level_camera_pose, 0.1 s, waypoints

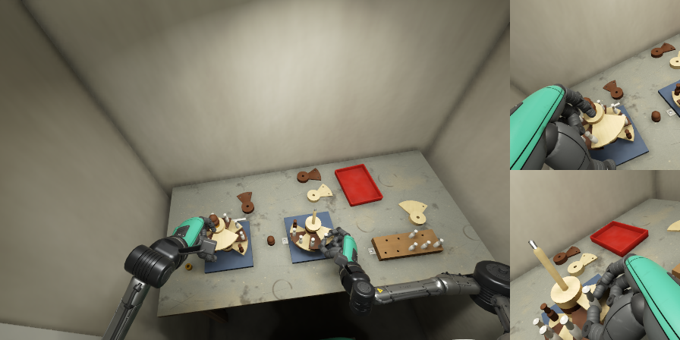R 125 777 312, -58 59 56, 70 0 72, 2, tips 18 34 106, 19 58 108, 7 45 68, -9 41 60, -21 40 54. L -181 606 244, 26 97 3, 11 0 -99, 42, tips 15 -8 124, 15 -86 125, 6 -44 74, -10 -40 66, -22 -39 59. Base. Camera 1741, -9 79 61, 99 12 0
R531694328442559556570500572002t500500500i500500500m500500500r500500500l500500500 L455651311526597503511500401042t500500500i500500500m500500500r500500500l500500500 B500500500

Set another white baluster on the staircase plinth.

R531694328441559556569500573006t500497500i500503500l501499500 L455651311526596503511500401043l501500498 B501499500
